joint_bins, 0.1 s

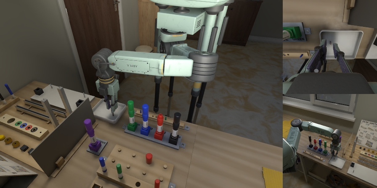R joints -47 104 85 121 75 87 94, 620 -106 815, 0 0 -100, 20 -98 0, 20. Torso joints 561. Base. Camera 1020 357 1355, -64 -46 -62, -57 82 -2

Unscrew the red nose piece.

123 132 118 127 120 135 135 76 128 128 128 128
